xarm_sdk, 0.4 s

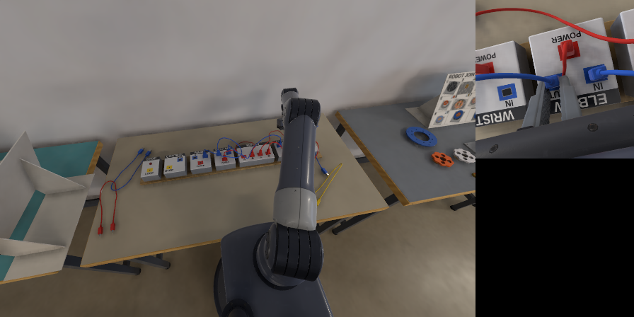R 574 -231 77, -46 -4 -89, -6 100 -1, 15. Base. Head -10 54. Camera 14 140 769, 58 -10 -81, -18 -98 0
arm.set_servo_cartesian([574.2, -230.9, 77.3, -179.5, -27.5, -176.6])
arm.set_gripper_position(115)
base.move(0.0, 0.0, 0.0)
head.move(-10.1, 54.0)

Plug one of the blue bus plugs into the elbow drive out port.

arm.set_servo_cartesian([573.3, -231.7, 75.7, -179.8, -27.2, -176.5])
arm.set_gripper_position(200)
base.move(0.1, -0.2, 0.0)
head.move(-10.0, 54.1)
